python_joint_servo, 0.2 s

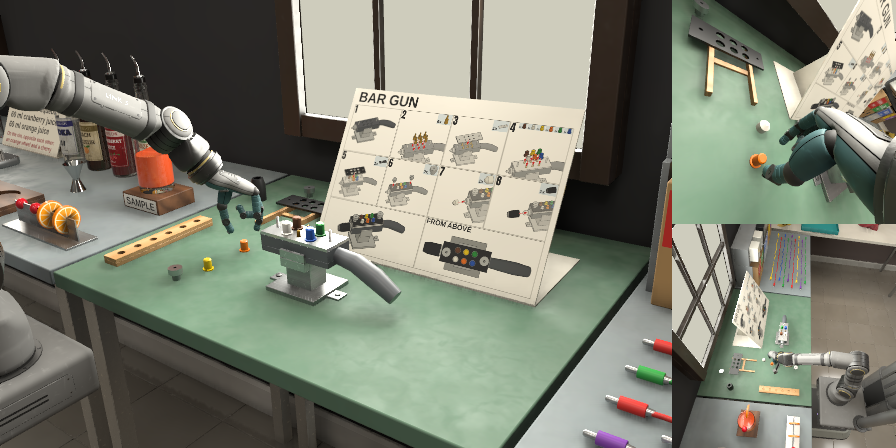R joints 27 7 19 114 -42 35 65, 487 -127 829, 0 -1 -100, 71 -71 1, 21, tips 12 16 105, 12 63 106, 6 37 62. Torso joints 365. Base. Camera -295 -983 1284, 72 59 -37, 62 -78 -5
arm.servo_j([0.479, 0.114, 0.323, 1.988, -0.734, 0.619, 1.130])
arm.gripper.move(0.021)
arm.move_thumb(0.012, 0.016, 0.105)
arm.move_index(0.012, 0.063, 0.106)
arm.move_middle(0.006, 0.037, 0.062)
torso.move(0.365)
base.move(0.000, 0.000, 0.000)

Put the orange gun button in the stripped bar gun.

arm.servo_j([0.473, 0.123, 0.324, 1.993, -0.741, 0.614, 1.150])
arm.move_index(0.012, 0.063, 0.105)
